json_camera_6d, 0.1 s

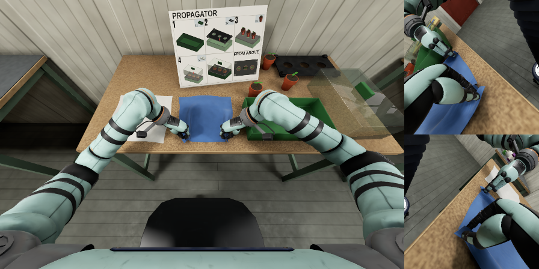R 99 11 535, 0 50 87, -100 -4 2, 0, tips 13 36 103, 14 49 104, 5 38 53. L -83 10 539, 0 49 87, -100 -3 2, 0, tips 14 -45 103, 13 -56 105, 5 -38 57. Base. Head 0 50. Camera 495, 0 -49 -87
{"right": {"position": [0.099, 0.011, 0.535], "rotation": [-0.040, 0.866, -0.498, -0.999, -0.036, 0.018], "gripper": 0.000, "thumb": [0.013, 0.036, 0.103], "index": [0.014, 0.049, 0.104], "middle": [0.005, 0.038, 0.053]}, "left": {"position": [-0.083, 0.010, 0.539], "rotation": [-0.034, 0.869, -0.494, -0.999, -0.029, 0.017], "gripper": 0.000, "thumb": [0.014, -0.045, 0.103], "index": [0.013, -0.056, 0.105], "middle": [0.005, -0.038, 0.057]}, "base": [0.000, 0.000, 0.000], "head": [0.000, 0.868]}

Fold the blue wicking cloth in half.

{"right": {"position": [0.098, 0.002, 0.500], "rotation": [-0.032, 0.853, -0.521, -0.999, -0.028, 0.015], "gripper": 0.000, "thumb": [0.014, 0.044, 0.099], "index": [0.014, 0.041, 0.100], "middle": [0.005, 0.037, 0.053]}, "left": {"position": [-0.081, 0.002, 0.503], "rotation": [-0.025, 0.855, -0.518, -1.000, -0.021, 0.014], "gripper": 0.000, "thumb": [0.014, -0.054, 0.099], "index": [0.014, -0.044, 0.102], "middle": [0.005, -0.038, 0.054]}, "base": [0.000, 0.000, 0.000], "head": [0.000, 0.869]}
